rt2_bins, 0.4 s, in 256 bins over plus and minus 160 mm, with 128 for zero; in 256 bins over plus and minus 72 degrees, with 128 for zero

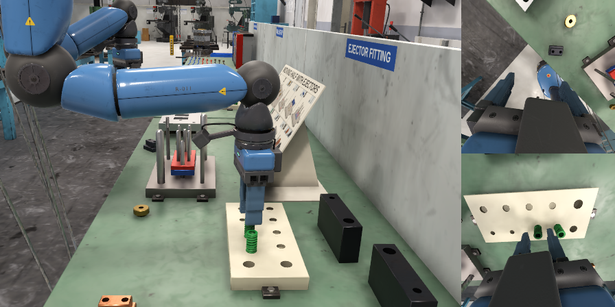R 335 -347 73, 0 0 -100, -46 -89 0, 36. L 417 336 182, 0 0 -100, 0 -100 0, 94. Base. Camera -106 -860 398, 58 76 -31, 80 -60 2

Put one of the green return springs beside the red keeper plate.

0 128 128 114 127 128 128 156 128 128 128 128 128 128 0 128 128 128
